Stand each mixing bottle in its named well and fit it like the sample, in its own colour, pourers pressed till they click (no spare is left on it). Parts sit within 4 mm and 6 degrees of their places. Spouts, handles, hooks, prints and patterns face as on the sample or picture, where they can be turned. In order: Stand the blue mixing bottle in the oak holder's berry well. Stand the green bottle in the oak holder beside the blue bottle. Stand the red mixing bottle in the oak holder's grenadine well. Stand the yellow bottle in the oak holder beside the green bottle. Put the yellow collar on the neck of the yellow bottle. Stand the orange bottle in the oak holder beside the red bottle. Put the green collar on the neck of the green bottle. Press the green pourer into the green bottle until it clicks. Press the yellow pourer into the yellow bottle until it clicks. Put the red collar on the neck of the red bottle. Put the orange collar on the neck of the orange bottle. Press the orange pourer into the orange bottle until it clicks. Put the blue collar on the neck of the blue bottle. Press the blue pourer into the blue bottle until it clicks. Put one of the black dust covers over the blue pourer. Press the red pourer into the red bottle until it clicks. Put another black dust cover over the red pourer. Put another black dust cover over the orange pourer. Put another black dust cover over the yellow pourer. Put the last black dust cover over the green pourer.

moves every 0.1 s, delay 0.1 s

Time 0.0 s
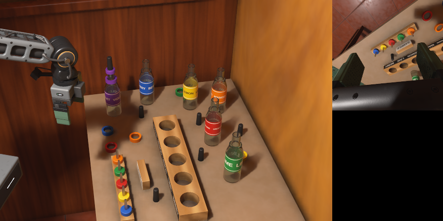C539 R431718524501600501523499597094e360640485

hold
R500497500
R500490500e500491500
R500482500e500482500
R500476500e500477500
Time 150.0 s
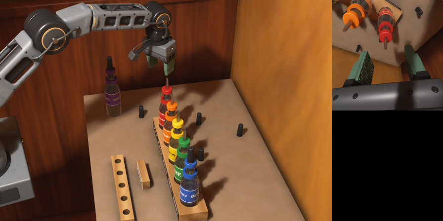C539 R493718579507599508422501563056e419653529

R494510496
R499508499
hold
hold
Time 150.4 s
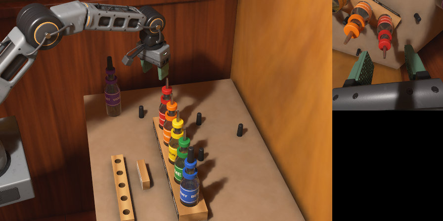C539 R491721577507599508422500563056e418652528

hold
B503500500
B512500500
B525500500
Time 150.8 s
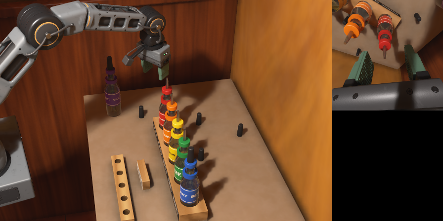C539 R491721577507599508422501563056e419652528

B538500500
B548500500
B556500500
B562500500
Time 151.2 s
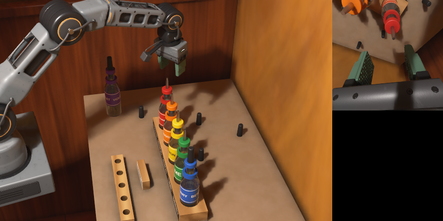C539 R510721585507599508422501563056e438652536

B566500500
B565500500
B562500500
B555500500
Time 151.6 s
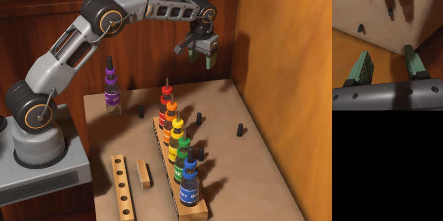C539 R533721594507599508422500563056e457652543

B547500500
B536500500
B524500500
B511500500
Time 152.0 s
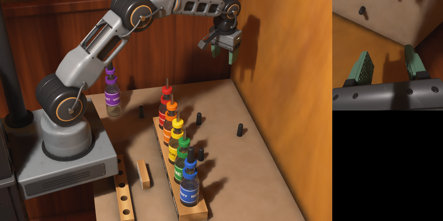C539 R550721601507599508422500563056e476652551

hold
hold
hold
hold
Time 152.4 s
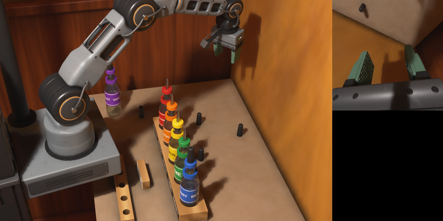C539 R551721601507599508422500563056e479652552

hold
hold
R498494500
R495490500
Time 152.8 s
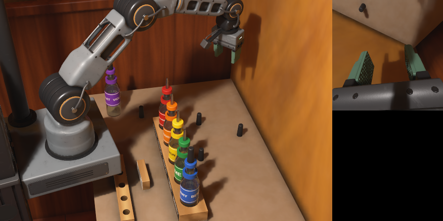C539 R551720601507599508422500563056e478651552

R486492501499500500500
R477500502499500501500
R466511504498500502500
R458520504498500502486
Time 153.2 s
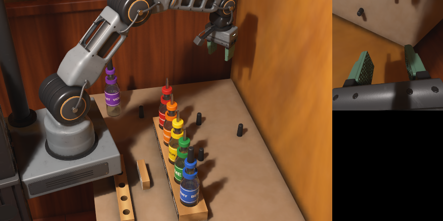C539 R542720602506600507423500563056e473646551

R454526504497500502500
R453526504497500503500
R453526505497500503500
R452526505497500503500
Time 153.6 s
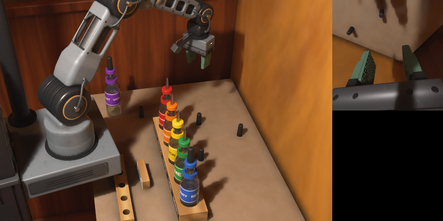C539 R522731603503600502423501563042e465642552

R453526504497500503500
R454528504497500503500
R456530504497500503500
R457531504497500503500
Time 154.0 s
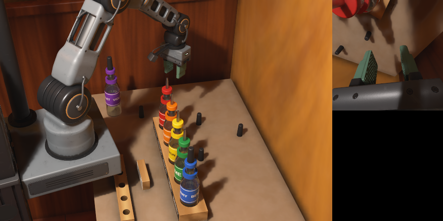C539 R504742605499600498423501563042e461640555

R458533504498500503500
R459535504498500502500
R461537503498500502500
R465538503
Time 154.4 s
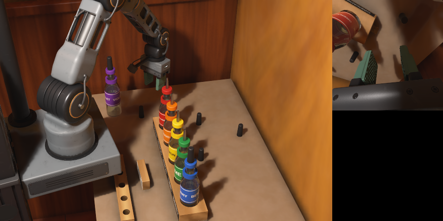C539 R487756606496600494423501563042e458643561

R471540502499500501500
R478540502499500501500
R487531502
R495520501
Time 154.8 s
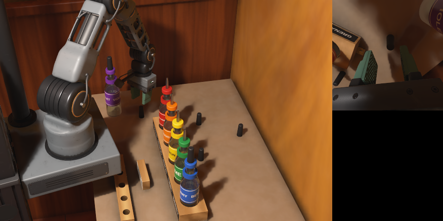C539 R475773607495600492423501563042e457650571

R499509500
hold
R500500500
hold
R500502500
